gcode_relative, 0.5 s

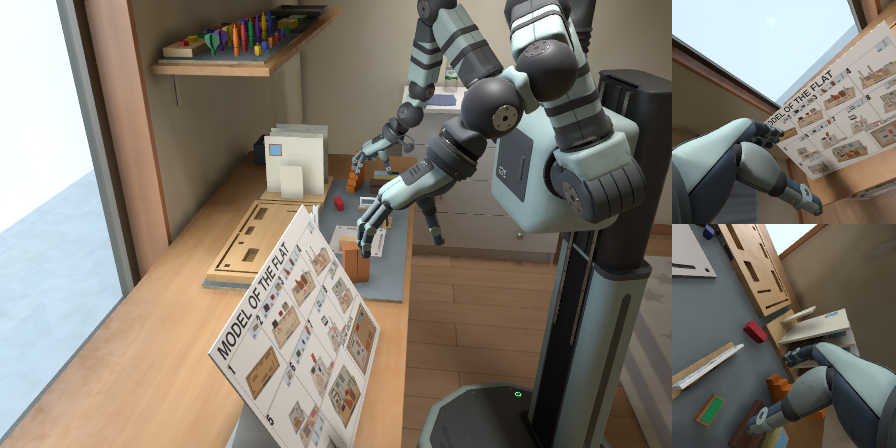R 319 -486 865, -4 -22 -98, 98 -20 0, 81, tips 13 -7 104, 20 87 105, 5 87 105, -9 34 56. L 434 356 1105, 0 0 -100, -100 0 0, 81, tips 13 10 103, 18 -89 104, 3 -89 105, -11 -90 102. Base. Camera 588 978 1458, -10 -88 -46, -99 11 -1

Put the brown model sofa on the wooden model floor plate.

T1 G91 G1 X-30.1 Y-49.6 Z-38.0 A-1.4 B0.1 C-1.1 S80.1
T2 G91 G1 X-0.2 Y-0.8 Z0.3
